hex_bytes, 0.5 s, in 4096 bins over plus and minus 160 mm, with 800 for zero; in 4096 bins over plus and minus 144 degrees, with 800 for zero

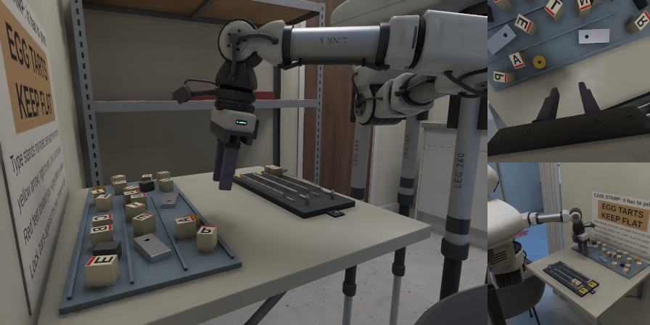R -40 126 492, -18 98 2, -30 -7 95, 38. Base. Camera 194, 0 20 98, 100 2 0

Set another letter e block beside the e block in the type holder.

CD83E089586487A5B5A78800800800
